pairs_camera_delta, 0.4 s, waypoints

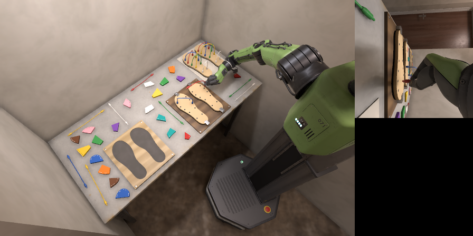R 171 -205 1303, -83 30 47, -13 72 -68, 0, tips 15 38 125, 16 53 126, 6 45 66, -10 42 59. Base. Camera 1105, 1 -49 -87

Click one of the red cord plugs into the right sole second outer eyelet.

position x=+0 y=+3 z=+4 rotation rx=+0.2 ry=+1.0 rz=+0.6 thumb thumb_x=+0 thumb_y=+11 thumb_z=-3 index index_x=+2 index_y=-11 index_z=-3 middle middle_x=+0 middle_y=+0 middle_z=-1 ring ring_x=+0 ring_y=+0 ring_z=+1 | base forward=+0 left=+0 turn_left=+0.0
